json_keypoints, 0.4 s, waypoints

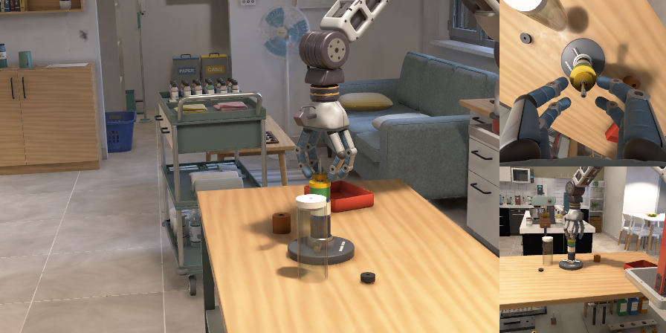R 778 298 176, 0 0 -100, 67 -75 0, 41, tips 18 -29 146, 18 29 146, -18 28 146, -18 -28 146. Camera 1114 1885 572, -11 -97 -23, -99 12 -3
{"arm": {"points": [778.0, 297.8, 296.0, 757.5, 320.7, 176.0, 798.4, 274.9, 176.0], "thumb": [18.1, -28.8, 146.3], "index": [18.4, 28.6, 146.4], "middle": [-18.4, 28.0, 146.2], "ring": [-18.4, -27.6, 146.3]}}

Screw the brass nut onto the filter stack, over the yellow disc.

{"arm": {"points": [793.6, 292.1, 296.4, 763.3, 288.5, 176.4, 824.0, 295.7, 176.4], "thumb": [18.1, -29.5, 146.1], "index": [18.4, 29.0, 146.3], "middle": [-18.4, 28.3, 146.2], "ring": [-18.4, -28.7, 146.3]}}
